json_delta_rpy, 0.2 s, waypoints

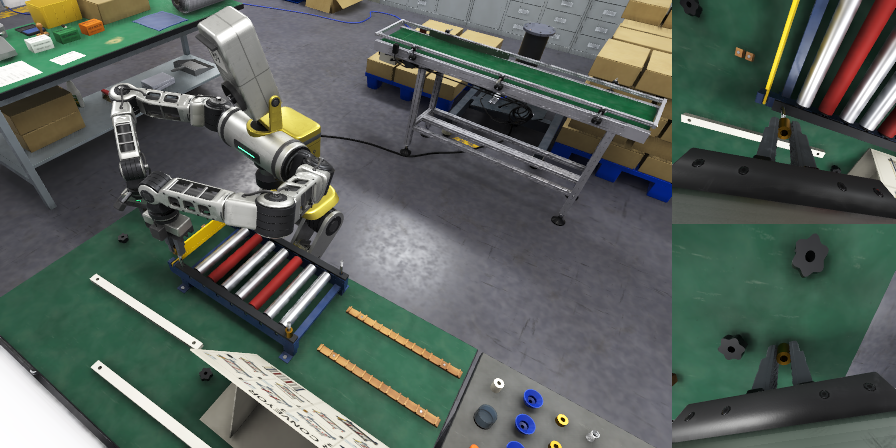R 370 -208 14, 0 0 -100, 54 -84 0, 17. L 426 88 157, 0 0 -100, -29 96 0, 16. Base. Camera 698 854 997, -54 -45 -71, -68 73 5

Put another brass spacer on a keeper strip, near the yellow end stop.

{"right": {"position": {"x": 0.0, "y": 0.2, "z": 0.3}, "grip": 0.00}, "left": {"position": {"x": 0.8, "y": 0.1, "z": -5.5}, "grip": 0.00}}
